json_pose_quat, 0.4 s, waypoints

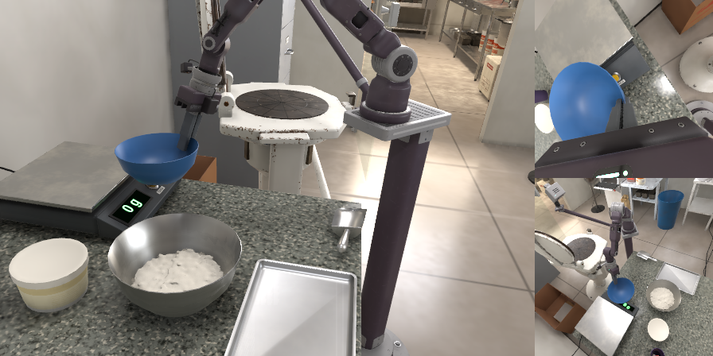R 564 -222 157, 33 -6 -94, -87 -41 -27, 3. Camera 965 704 591, -51 -72 -46, -83 56 5
{"arm": {"position": [0.564, -0.222, 0.157], "rotation": [0.065, -0.825, 0.539, -0.156], "gripper": 0.003}}

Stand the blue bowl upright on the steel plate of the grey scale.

{"arm": {"position": [0.625, -0.294, 0.180], "rotation": [0.045, -0.751, 0.637, -0.170], "gripper": 0.000}}
